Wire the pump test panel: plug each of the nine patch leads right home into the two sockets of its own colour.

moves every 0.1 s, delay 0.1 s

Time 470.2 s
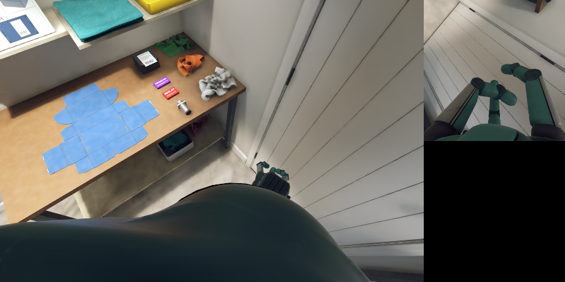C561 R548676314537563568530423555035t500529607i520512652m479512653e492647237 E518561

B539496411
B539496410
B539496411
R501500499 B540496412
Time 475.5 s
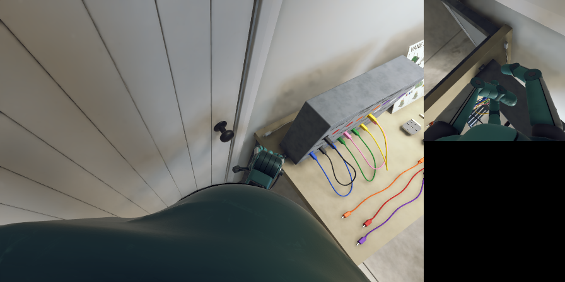C561 R547675330540562568531421553035t500529607i520512652m479512653e499647247 E518561

R498499505
R499500503
hold
R500500501
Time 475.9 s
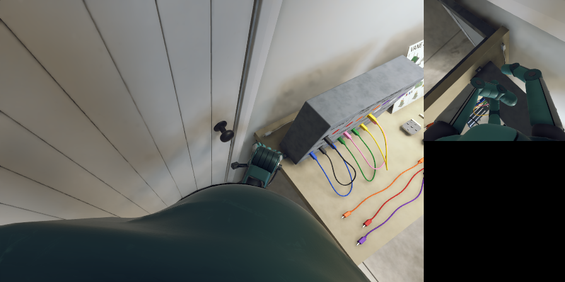C561 R547674333540562568531421553035t500529607i520512652m479512653e500647248 E518561

hold
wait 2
R501503504
R504507510
R508513520
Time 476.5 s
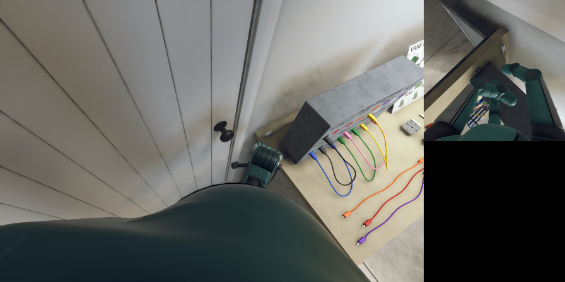C561 R547675334540562568531421553035t500529607i520512652m479512653e500647249 E518561

R511518528
R513521537500501500500
R514521541500502500500
R513516542
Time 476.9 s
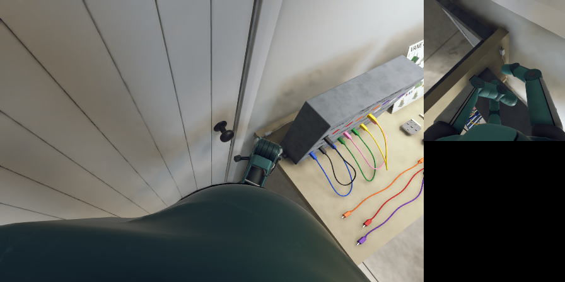C561 R551682345540561568531421553035t500529607i520512652m479512653e504646257 E518561

R510510540499501501500
R506503532498500502500
R503500524497499502500
R502501514
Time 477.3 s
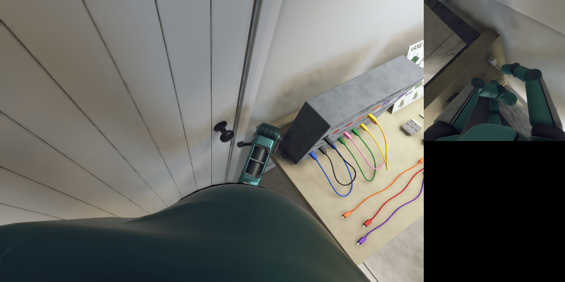C561 R556686361540563567533422554035t500529607i520512652m479512653e510641272 E518561

R501503507
R500504501
R500503500
hold
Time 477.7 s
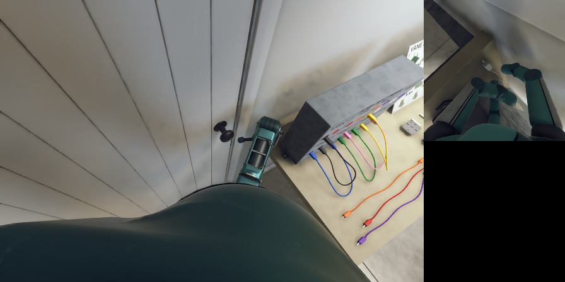C561 R556687365539564566533423555034t500529607i520512652m479512653e512639276 E518561

hold
hold
R500502500
R499505499
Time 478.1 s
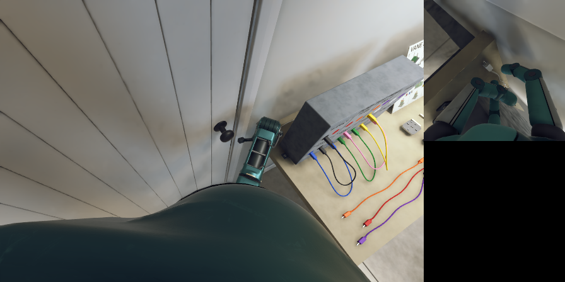C561 R556688365539564566533423555035t500529607i520512652m479512653e512639276 E518561

R499508499500499500500
R499511499
R500512499
R500511499
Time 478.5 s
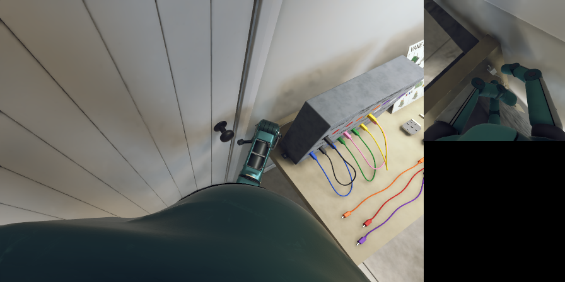C561 R556692364539564566533423556035t500529607i520512652m479512653e512639276 E518561

R500508500
R500505500
R500502500
hold
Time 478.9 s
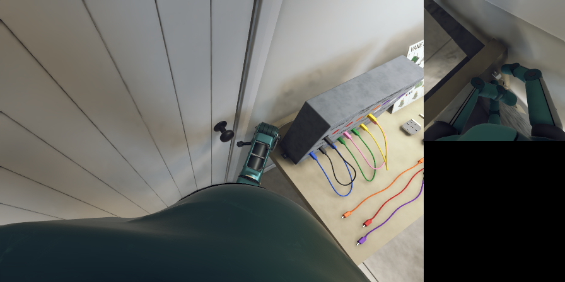C561 R556695364539564566532423555035t500529607i520512652m479512653e512639276 E518561

hold
hold
Ri488493498m512493499
Ri482490491m518489490
Ri482489490m518489490
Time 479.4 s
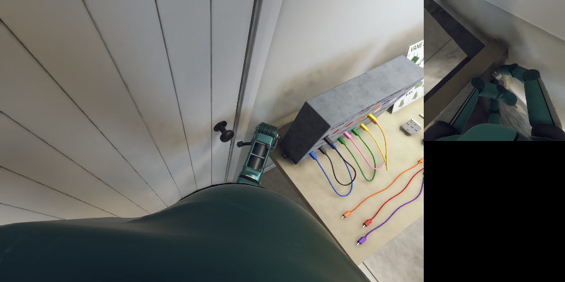C561 R556695364539564566532423555027t500529607i515509652m484509653e512639276 E518561

Ri483490488m518490489
Ri483490488m518490488
Ri483490488
Ri483490487
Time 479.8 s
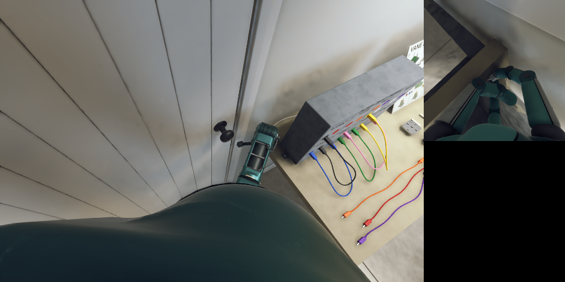C561 R556695364539564566532423555020t500529607i509505648m487508651e512639276 E518561

Rt500500498
Rt500500499
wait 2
R499498499
R497495498
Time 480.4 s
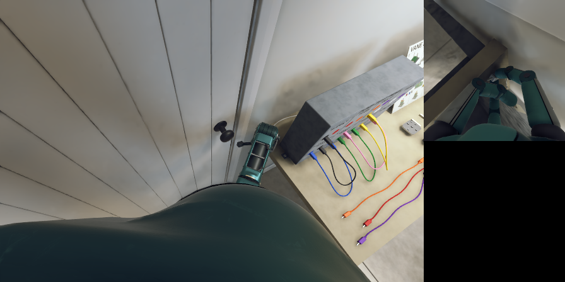C561 R556695364539564566532423555020t500529606i509505647m487508651e512639276 E518561

R497490493501499500500
R499487486503498498500
R503486475507497497500
R506485466510496495500
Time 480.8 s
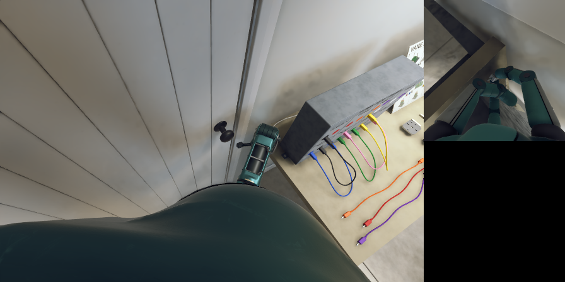C561 R555691361538563568531422555020t500529606i509505647m487508651e511641272 E518561

R510484459512496494500
R511481458513495493500
R509474463514496493500
R505465472513497494500
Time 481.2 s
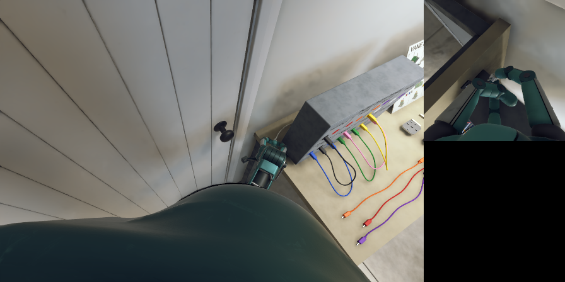C561 R558684346538549579522413544020t500529606i509505647m487508651e504646254 E518561

R501457481512499495500
R499451487511500495500
R499448489511500495500
R500448487511500495500
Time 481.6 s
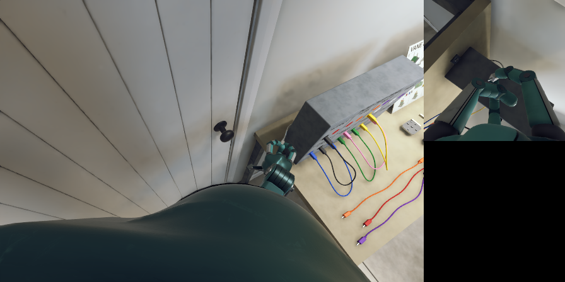C561 R559667337539531587513405528020t500529606i509505647m487508651e497647243 E518561

R503450484513500494500
R506452481514500493500
R509453478516500493500
R511454476517500493500
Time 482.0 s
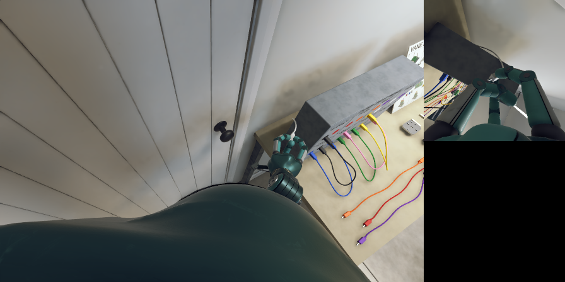C561 R560645330541513590505401512020t500529606i509505647m487508651e493647240 E518561

R513455474517499493500
R514454474517498492500
R515455473517498492500
R516456472517498493500
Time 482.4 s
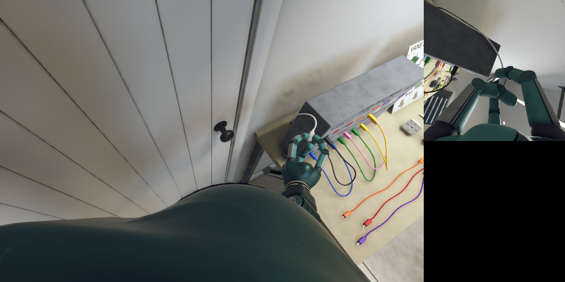C561 R565625320539487591495401488020t500529606i509505647m487508651e489647240 E518561

R518458469516497494500
R520460466513497495500
R521465464510497496500
R521469463508498498500
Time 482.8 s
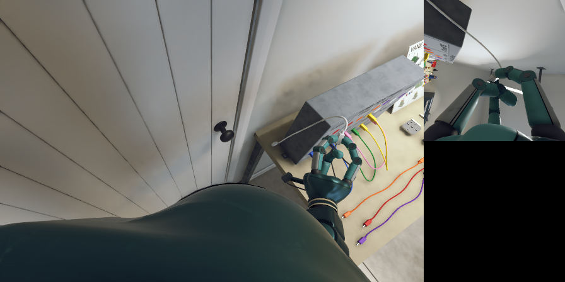C561 R572607307534465587487406467020t500529606i509505647m487508651e495647243 E518561

R521473463507498498500
R520474464505499498500
R519476466504499499500
R518477469504499499500
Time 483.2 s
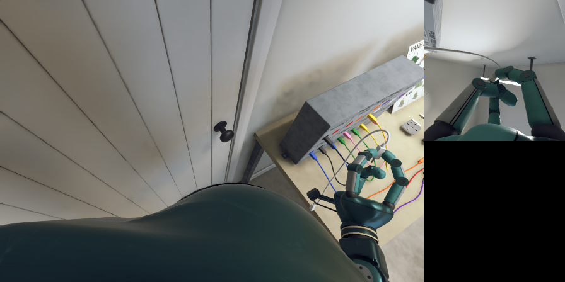C561 R580595291530456585485410459020t500529606i509505647m487508651e509646242 E518561

R517481471504499499500
R515484474503499499500
R513488477
R511492481
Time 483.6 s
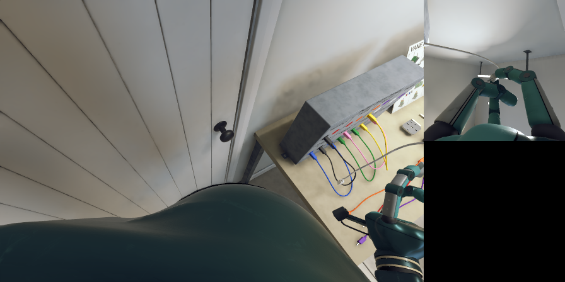C561 R586587279528452583484412454020t500529606i509505647m487508651e520644237 E518561

R509496485501500500500
R506498488
R504499491
R503500494
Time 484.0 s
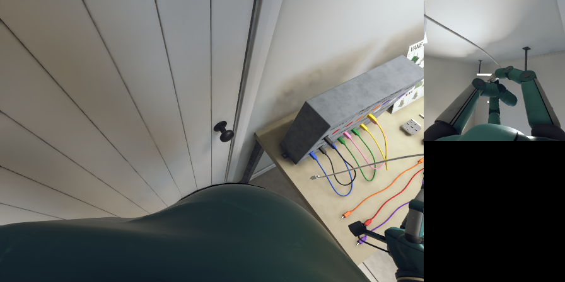C561 R590585272528451583484413453020t500529606i509505647m487508651e525642233 E518561

R502500497
hold
hold
hold
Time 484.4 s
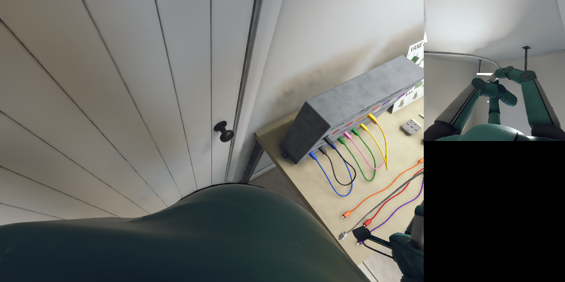C561 R591584270528451582484413453020t500529606i509505647m487508651e526641232 E518561

R500500500
hold
hold
hold
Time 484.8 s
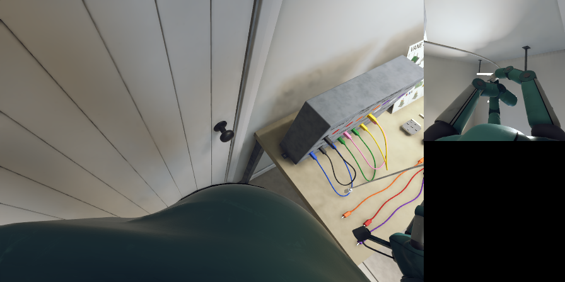C561 R591585270528451582484413453020t500529606i509505647m487508651e526641232 E518561

hold
B499500496
B499500489
B498500481
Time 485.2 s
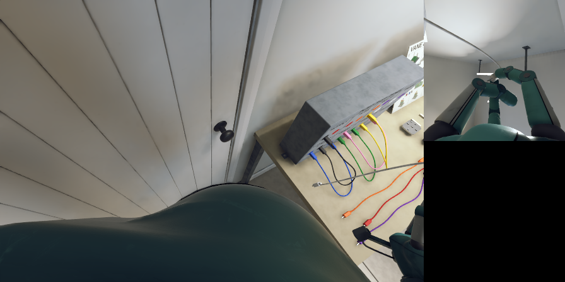C561 R591585270528451582484413453020t500529606i509505647m487508651e526641232 E518561

B497500474
B495500468
R500500499 B494500461
B494500456
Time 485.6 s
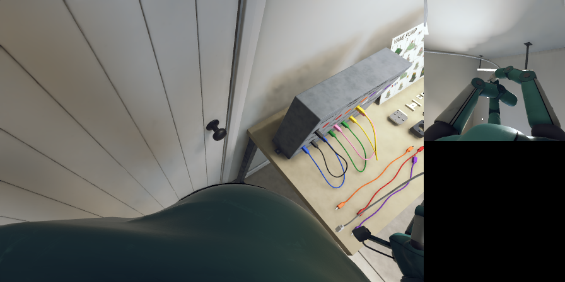C561 R591585270528451582484413453020t500529606i509505647m487508651e526641232 E518561

R500500499 B493500449
B492500444
B491500438
R500499499 B491501433
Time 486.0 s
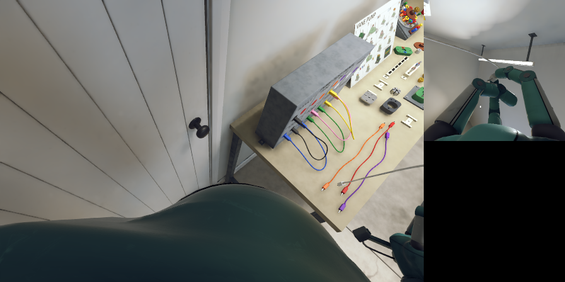C561 R591585270528451582484413453020t500529606i509505647m487508651e526641232 E518561

B491501428
R500500499500501500500 B490501425
B489501422
B488501418
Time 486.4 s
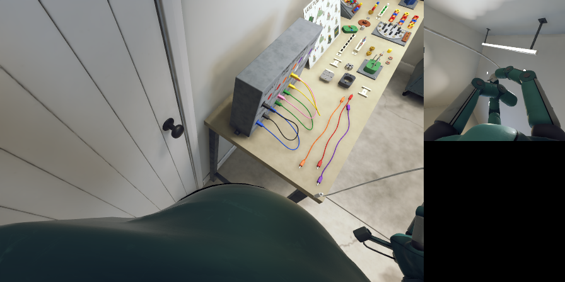C561 R591585270528451582484413453020t500529606i509505647m487508651e526641232 E518561

B488501415
B488501413
B488501412
B488501411
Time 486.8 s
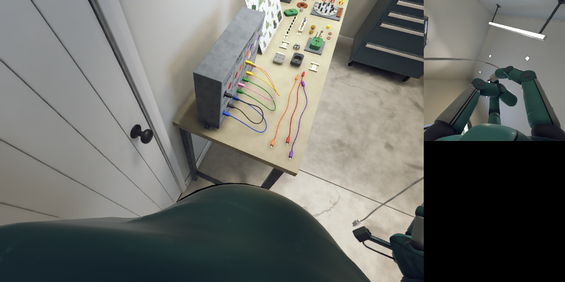C561 R591585270529451582484413453020t500529606i509505647m487508651e526641232 E518561

B488501410
B488501410
B488501411
B488501412
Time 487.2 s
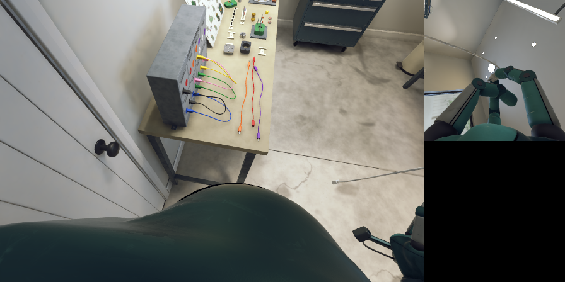C561 R591585270528451582484413453020t500529606i509505647m487508651e526641232 E518561

B488501414
B488501417
B489501420
B489501423
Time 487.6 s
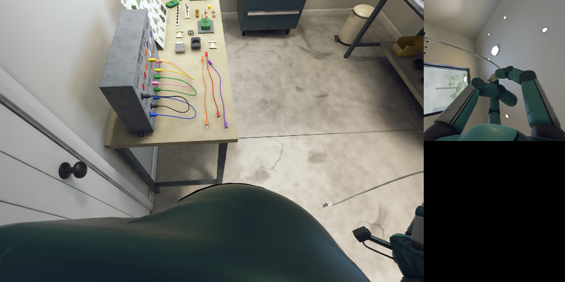C561 R591585270528451582484413453020t500529606i509505647m487508651e526641232 E518561

B490501426
B490501431
B492501437
B492501442
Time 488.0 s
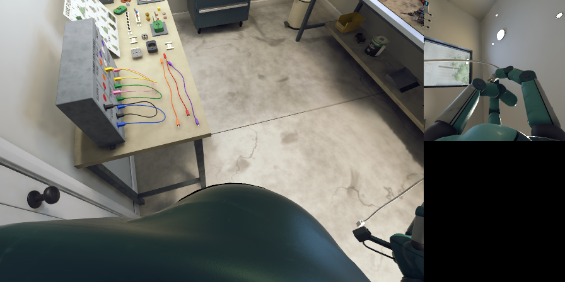C561 R591585270528451582484413453020t500529606i509505647m487508651e526641232 E518561

B493501447
B493501453
B494501459
B495501465
